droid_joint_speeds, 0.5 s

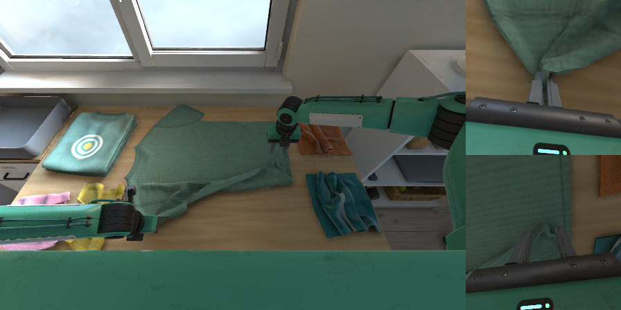R joints 81 35 -108 91 81 -67 59, 605 -183 827, 2 0 -100, -1 -100 0, 40. L joints 52 68 -105 136 30 -68 85, 314 278 782, 19 0 -98, 0 -100 0, 5. Torso joints 680. Base. Head 0 54. Camera 127 1 1461, 58 0 -81, 0 -100 0

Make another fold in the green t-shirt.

[-0.02, 0.00, -0.01, 0.03, -0.01, 0.00, 0.03, 0.64, 0.00, 0.00, 0.00, 0.00, 0.00, 0.00, 0.00, 0.96, 0.000, 0.000, 0.000, 0.000, 0.00, 0.00]
